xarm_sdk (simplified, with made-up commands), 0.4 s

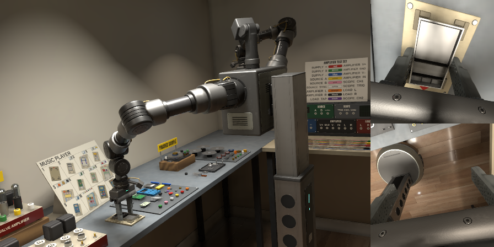R 305 -465 436, 0 0 -100, 0 -100 0, 110. L 429 523 17, 0 0 -100, -4 100 0, 53. Base. Camera -643 1603 623, 55 -82 -16, -83 -55 -9
right.set_servo_cartesian([305.3, -465.1, 435.9, -180.0, 0.0, 0.0])
right.set_gripper_position(850)
left.set_servo_cartesian([428.9, 523.1, 17.2, 180.0, 0.0, -177.8])
left.set_gripper_position(412)
base.move(0.0, 0.0, 0.0)

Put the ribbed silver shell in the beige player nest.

right.set_servo_cartesian([305.2, -465.1, 435.9, -180.0, 0.0, 0.0])
left.set_servo_cartesian([428.8, 523.2, 16.8, 180.0, 0.0, -177.8])
left.set_gripper_position(528)
base.move(0.2, 0.0, 0.0)
